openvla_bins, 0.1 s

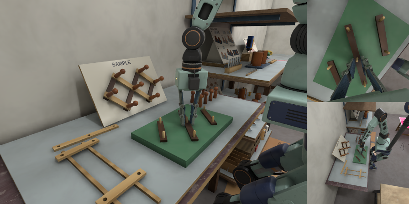R 125 63 649, 0 93 36, 100 -2 5, 21. Base. Camera 1073, 0 -93 -36

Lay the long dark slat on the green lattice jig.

128 128 128 128 128 128 67 128 128 128
